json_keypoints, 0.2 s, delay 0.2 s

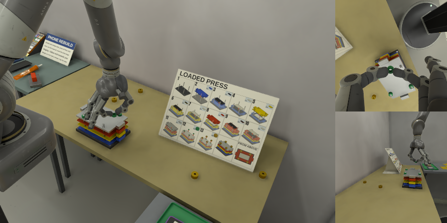R 452 -61 155, 0 0 -100, -80 60 0, 10, tips 0 -19 159, 30 96 176, 0 14 160, -30 94 176. Base. Camera -243 -576 794, 75 31 -58, 43 -90 7
{"arm": {"points": [451.5, -60.9, 275.4, 463.5, -69.9, 155.5, 439.8, -52.3, 155.4], "thumb": [0.0, -18.8, 158.6], "index": [30.3, 96.4, 175.9], "middle": [0.0, 14.1, 160.4], "ring": [-30.3, 94.4, 176.0]}, "base": [0.0, 0.0, 0.000]}

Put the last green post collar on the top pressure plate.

{"arm": {"points": [434.9, -17.5, 260.4, 443.7, -22.2, 140.4, 426.5, -12.1, 140.4], "thumb": [0.0, -8.8, 152.5], "index": [30.3, 96.0, 176.1], "middle": [0.0, -0.8, 152.2], "ring": [-30.3, 94.1, 175.9]}}
